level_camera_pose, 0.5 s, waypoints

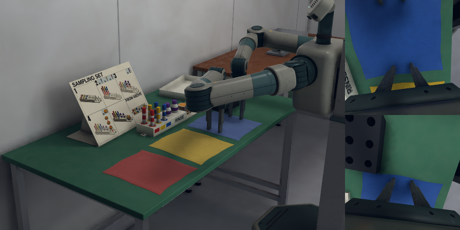R 321 885 2256, 0 100 0, 81 0 -58, 51. L 202 885 2088, 1 100 0, 81 -1 -58, 49. Base. Camera 899, 0 36 93, 100 -1 0
R580721814500600500581500442051 L550721772501600500581499442049 B500500500

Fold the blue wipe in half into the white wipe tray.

R580723814500600500581500441046 L550723772501600500581500442049
